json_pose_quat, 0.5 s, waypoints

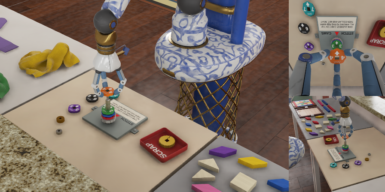R 524 9 146, 1 0 -100, 49 87 1, 42, tips 0 -29 146, 26 15 146, -25 15 146. Base. Camera 1387 925 980, -62 -54 -56, -66 75 2
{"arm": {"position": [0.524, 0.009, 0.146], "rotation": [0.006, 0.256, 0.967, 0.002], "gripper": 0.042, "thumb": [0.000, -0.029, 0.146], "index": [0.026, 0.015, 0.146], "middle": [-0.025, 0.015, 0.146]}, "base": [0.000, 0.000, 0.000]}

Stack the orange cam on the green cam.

{"arm": {"position": [0.523, 0.008, 0.131], "rotation": [0.004, 0.255, 0.967, 0.005], "gripper": 0.028, "thumb": [0.000, -0.014, 0.140], "index": [0.007, 0.004, 0.138], "middle": [-0.005, 0.003, 0.136]}}
